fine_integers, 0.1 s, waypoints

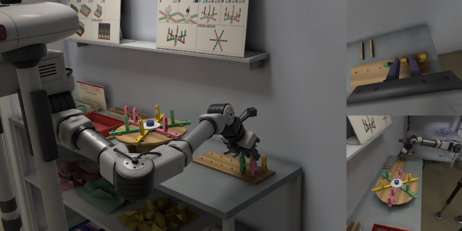R 734 -317 57, 63 -2 -78, -3 -100 0, 24. Base. Camera -351 -1126 642, 65 70 -31, 71 -70 -7
73372,-31683,5701,29487,-392,10445,2449,0,0,0

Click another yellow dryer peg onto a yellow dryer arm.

73399,-31645,5783,29460,-418,10411,296,-24,-4,1
